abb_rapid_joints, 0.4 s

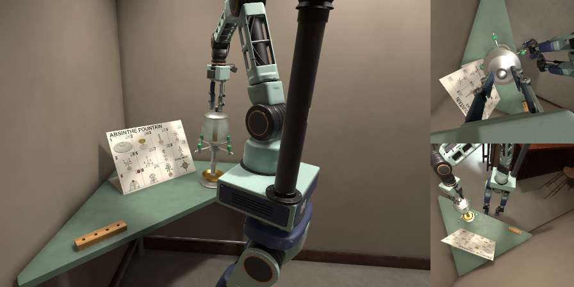R joints 16 19 -27 97 9 66 61, 402 -294 405, 0 0 -100, -95 30 0, 48. Torso joints 411. Base. Camera -226 706 658, 50 -80 -35, -84 -54 5
MoveAbsJ [16.5,19.1,-27.0,97.1,9.2,65.9,61.5], vmax, fine, tool0;
g_MoveTo 47.7;
Set_torso [410.9];
Set_base [0.0,0.0,0.0];

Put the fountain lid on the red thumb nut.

MoveAbsJ [16.3,18.1,-27.2,95.7,8.8,68.1,61.8], vmax, fine, tool0;
g_MoveTo 47.9;
Set_base [-0.1,-0.1,0.0];
